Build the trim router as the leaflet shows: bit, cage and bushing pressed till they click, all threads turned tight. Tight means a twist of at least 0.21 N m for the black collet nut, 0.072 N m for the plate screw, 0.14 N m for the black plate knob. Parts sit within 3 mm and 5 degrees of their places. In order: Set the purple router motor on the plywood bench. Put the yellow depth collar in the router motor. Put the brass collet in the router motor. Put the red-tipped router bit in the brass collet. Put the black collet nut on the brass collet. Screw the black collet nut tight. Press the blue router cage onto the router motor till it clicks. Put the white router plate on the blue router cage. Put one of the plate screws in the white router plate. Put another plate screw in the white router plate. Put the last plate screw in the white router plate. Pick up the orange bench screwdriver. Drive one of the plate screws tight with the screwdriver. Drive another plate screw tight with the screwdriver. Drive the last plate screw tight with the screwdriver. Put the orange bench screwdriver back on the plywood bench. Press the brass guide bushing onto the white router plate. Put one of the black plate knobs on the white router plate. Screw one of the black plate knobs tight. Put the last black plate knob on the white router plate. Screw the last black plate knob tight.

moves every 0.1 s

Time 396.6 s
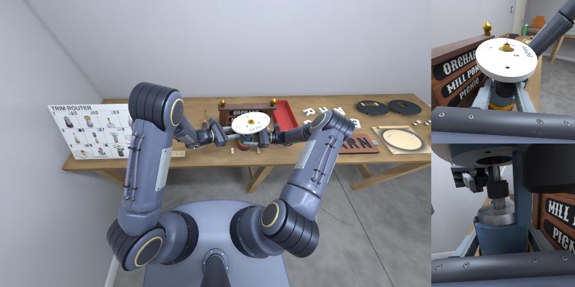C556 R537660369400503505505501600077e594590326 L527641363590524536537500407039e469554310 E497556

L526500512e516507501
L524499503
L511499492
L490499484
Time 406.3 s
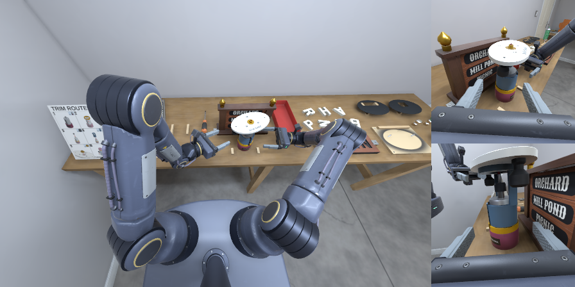C556 R563659367400503506506500600104e602594321 L509635350578524558560500420070e461544300 E497556

hold
hold
hold
hold
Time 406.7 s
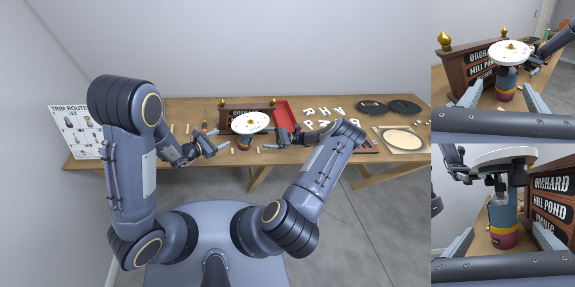C556 R563659367400503506506500600104e602594321 L509635350578524558560500420070e461544300 E497556

hold
hold
hold
hold
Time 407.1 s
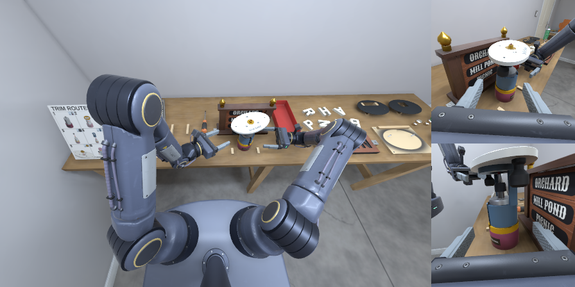C556 R563659367400503506506500600104e602594321 L509635350578524558560500420070e461544300 E497556

done
